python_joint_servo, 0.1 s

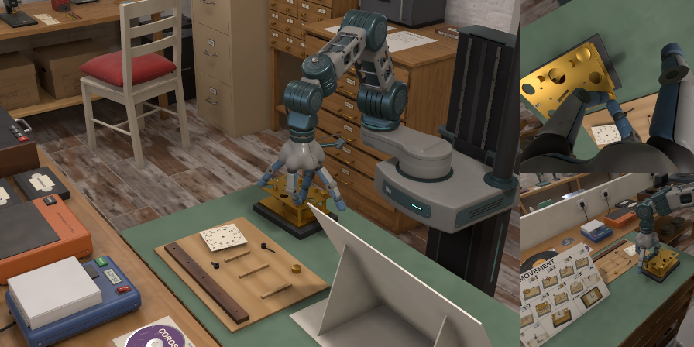R joints 82 -103 24 92 1 64 -5, 472 -18 925, 0 0 -100, 90 43 0, 2, tips 0 -9 158, 111 0 148, 0 12 158, -112 0 148. Torso joints 543. Base. Camera 1292 1094 1725, -47 -75 -47, -84 54 -1
arm.servo_j([1.424, -1.790, 0.424, 1.597, 0.010, 1.118, -0.088])
arm.gripper.move(0.002)
arm.move_thumb(0.000, -0.009, 0.158)
arm.move_index(0.111, 0.000, 0.148)
arm.move_middle(0.000, 0.012, 0.158)
arm.move_ring(-0.112, 0.000, 0.148)
torso.move(0.543)
base.move(0.000, 0.000, 0.000)

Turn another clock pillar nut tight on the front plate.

arm.servo_j([1.421, -1.782, 0.430, 1.597, 0.002, 1.116, 0.385])
arm.gripper.move(0.000)
arm.move_thumb(0.000, -0.006, 0.156)
arm.move_middle(0.000, 0.007, 0.156)
